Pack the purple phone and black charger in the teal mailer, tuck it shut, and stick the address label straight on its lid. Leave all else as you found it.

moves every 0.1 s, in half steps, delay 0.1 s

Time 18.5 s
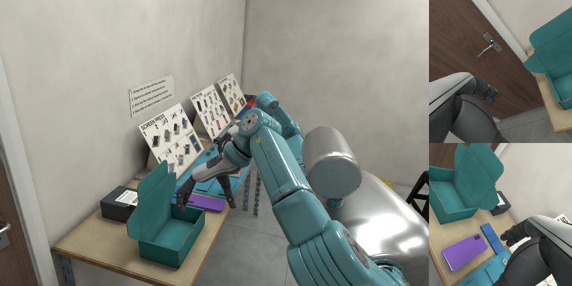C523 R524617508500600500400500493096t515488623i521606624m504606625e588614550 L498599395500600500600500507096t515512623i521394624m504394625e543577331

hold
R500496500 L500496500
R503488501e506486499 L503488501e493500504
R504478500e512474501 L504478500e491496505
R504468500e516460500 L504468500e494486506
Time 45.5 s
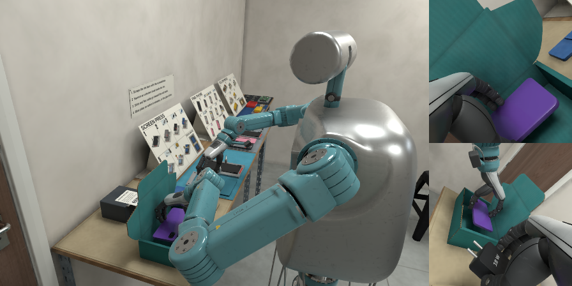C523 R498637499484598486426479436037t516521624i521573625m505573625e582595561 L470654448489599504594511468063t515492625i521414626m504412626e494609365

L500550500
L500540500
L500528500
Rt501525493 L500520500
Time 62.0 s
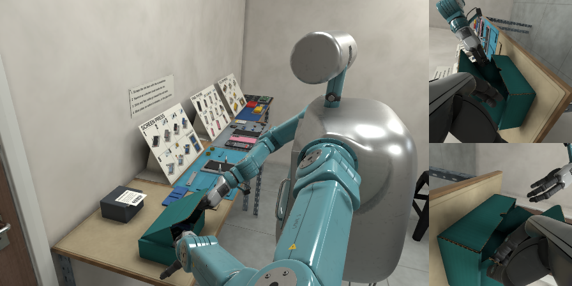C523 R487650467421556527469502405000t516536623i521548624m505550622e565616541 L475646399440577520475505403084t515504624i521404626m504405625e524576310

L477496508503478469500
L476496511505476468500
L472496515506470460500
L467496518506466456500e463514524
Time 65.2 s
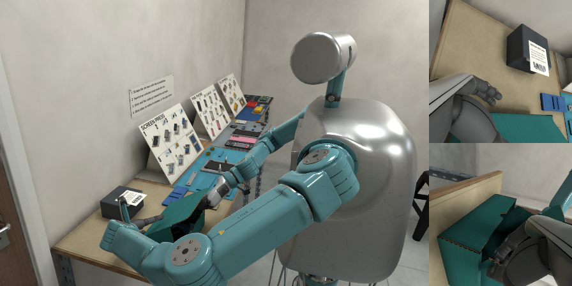C523 R487650467421556527469502405000t515536623i521548624m505550622e564616541 L453650439557526578568432473090t515506624i522400625m504401625e494600349

hold
Rt497519493m500498499
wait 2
Rt498512496i499489495m500499499 L498502501
R500500500t500502499i500498499m500500499
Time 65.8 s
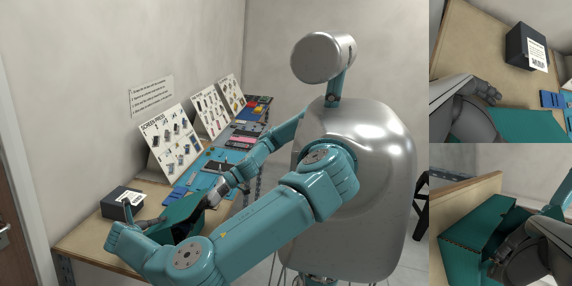C523 R487650467421556527469502405000t515536624i521548624m505550622e564616541 L454650439557526578569433472090t515506624i522400625m504401625e495600347

Rt500499500i500501500m500501500
R506498499t500499500i500501500m500502501
R530492493494504494500t500498500i500502500m500502501e507498505
R555484493486506487500i500502499m500503500e517498511
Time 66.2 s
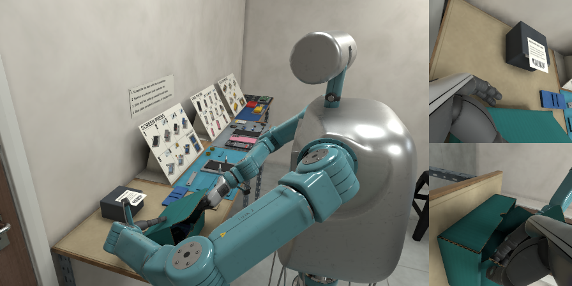C523 R487650467421556527469503405002t515534624i521550625m505551622e565616541 L454650439557526578568433472090t515506624i522400625m504401625e495600347

R566482517486506483500t500493500i500515501m500509501e533486532
R562484548487506480500t500490500i500518500m500514502e546466552
R552486574489504479500t500493501i500515501m499513503
R543486584491500475500t500497500m499509502 L501500502501500502500
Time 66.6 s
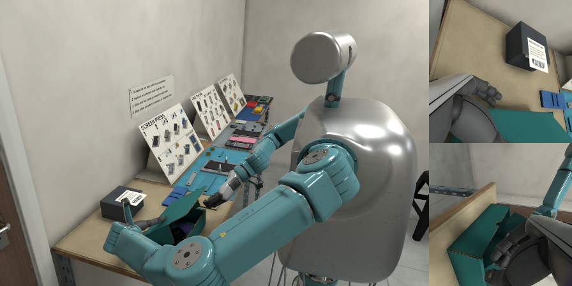C523 R500647471430567524465498406018t515528624i521562625m505560623e571613547 L454650439557526578568433472090t516506624i522400625m504401625e495600347

R531480561491498471500 L503504501507502508500t499499500
R520470528488498465500 L507510501510506515500
R513462502487498459500 L509516500515508519500
R509458486486498453500 L510520501517508523500t496499500
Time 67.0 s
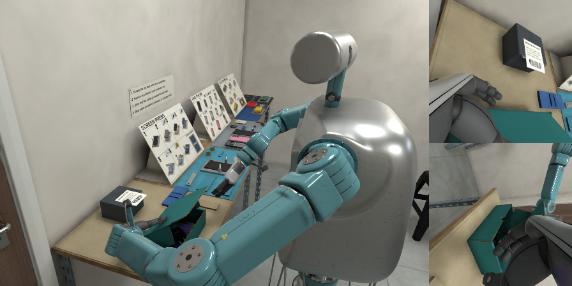C523 R507644483442579520465498406029t515525624i521569625m504568625e578598558 L454650439557526578571436469090t517506624i522400625m504401625e496602347

R501456461483498448500 L510522501517506523500t495498500
R492458434483496448500 L507522501514506522500t494498500
R479474411488496461500 L504522500511504517500t494497500
R471492400491498475500e397506431 L504520500508502511500
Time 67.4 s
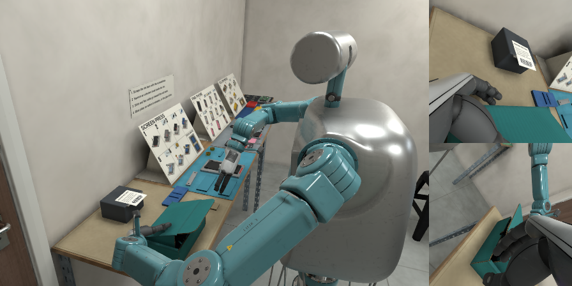C523 R510635475477597508466500406029t515525624i521569625m504569625e563590556 L457654440557526578578453458091t518507624i522400625m504401625e500609347

R465500394493500483500 Lt493496500
R463504395494502485500
R463508395495502487500 L499504498t494496501
R467516402496500488500 Lt494495501
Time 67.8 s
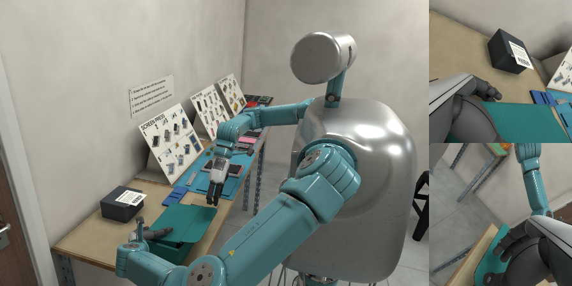C523 R504635453493600503467500406029t515525624i521569625m504569625e543592540 L457656440557526578579458456091t516507624i522400625m504401625e502611348

R474542430496500493500
R483568464496500497500
R493578488497500499500
R496572497
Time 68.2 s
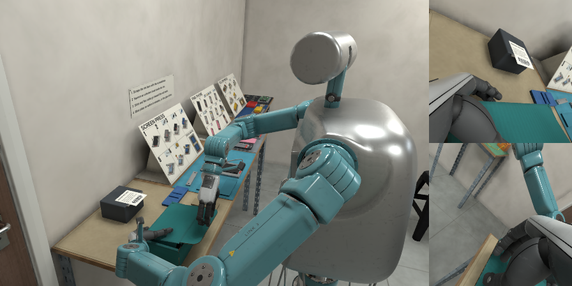C523 R499643437500600500467500406029t515525624i521569625m504569625e535598525 L457656440557525578579458456090t515506624i522400625m504401625e502611348

R498562501
R495552503 Lt501499500
R491544505 Lt504502500
R487536509m500503502 Lt504503500
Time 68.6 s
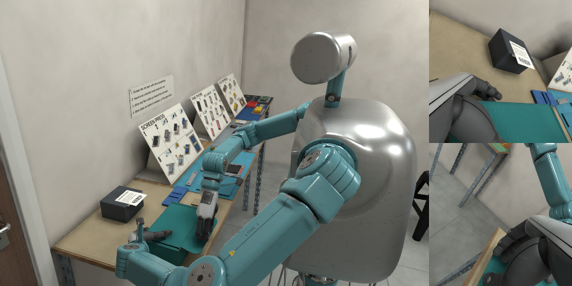C523 R498655436500600499467499406028t515525624i521569625m504567624e537604523 L457657439557526578580459456086t510503625i522400625m504401625e502612348

R489524508 Lt503503500
R498514505m500504503
R521508498m500505503e502498504 L498494501498500496500
R544500490 L496486500493498492500
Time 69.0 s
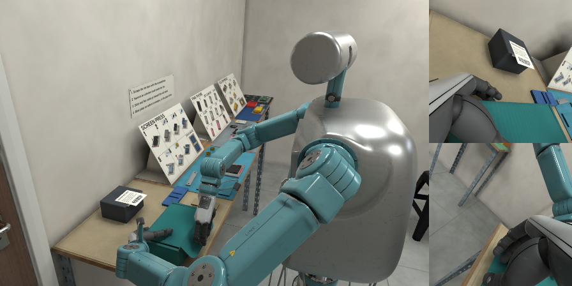C523 R496659437499600499467499406028t515525624i521569625m504567624e538606523 L457657439557526578580459456090t515506625i522400625m504401625e502612348

R545478487m499505502 L495480498488496486500
R533458489 L492480498485494481500
R513444495m500499500 L490480499484494479500
R503444501m500497499 L490482499484492479500
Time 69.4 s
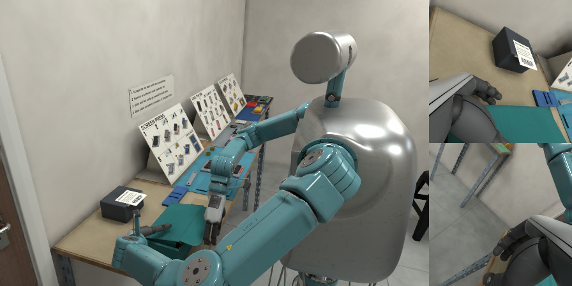C523 R504655434500600500467500406031t515525624i521569625m504572627e538605524 L456653439557526578576448461090t515506625i522400625m504401625e499607347

R496452502 L492486498484492479500
R493462504 L492490498485494481500
R494478501 L495494498492498489500
hold
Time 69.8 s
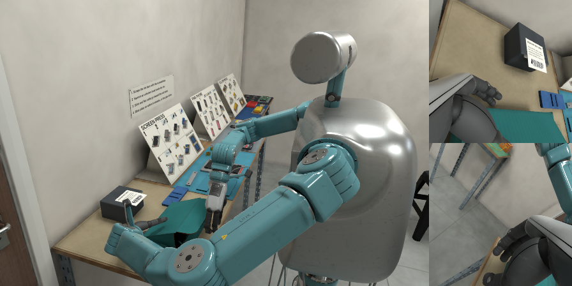C523 R504645435500600500467500406030t515525624i521569625m504570626e536600525 L454650439557526578569433472090t515506625i522400625m504401625e495601347

L501500502500500500500
hold
hold
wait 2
R487500505 L503500501
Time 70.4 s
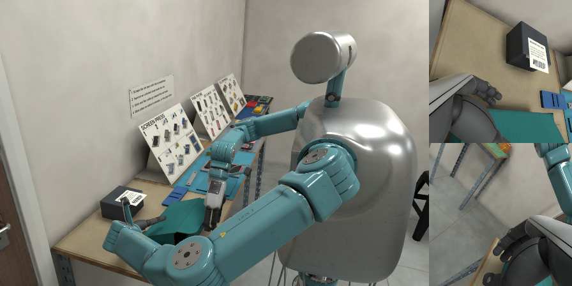C523 R504644435500600500467500406030t515525624i521569625m504570626e536600525 L454650439557526578568432473090t515506625i522400625m504401625e495600347

R473502513 L505500502
R466508514
R470514512
R472522511500502500500
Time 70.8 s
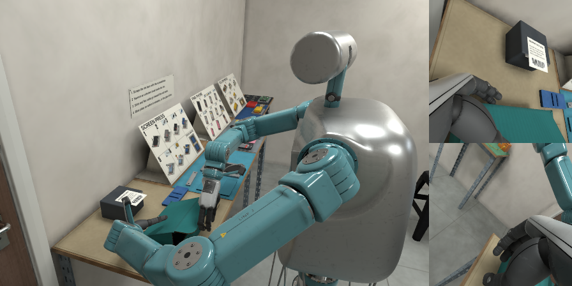C523 R499645437500600500467500406030t515525624i521569625m504570626e536599525 L454650439557526578568432473091t515506625i522400625m505399625e495600347

R472526511m500500499 L502502499499502498500m498503501
R470526512
R466522514 Lm497506501
R464516513 Lm497508501
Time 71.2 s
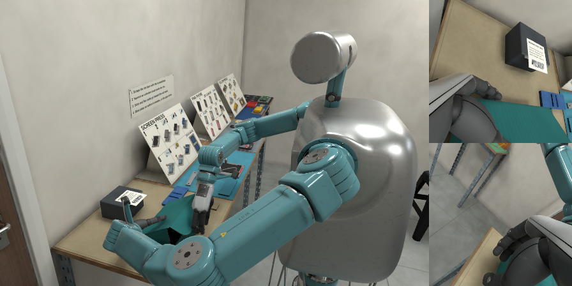C523 R494650439500600499467499405029t515525624i521569625m505569625e536601524 L454649439557526578568432473093t515506625i522400625m506395625e495600347

R465508512m498500500 Lm496509501
R465504512 L504504500i500501500m498504501
R465500512502502504500m498500501 L504506500500502500500t498494501i499504501m499502500
R479498507506502515500 L509510500506504506500t497489502i499507501m500503500e504504495
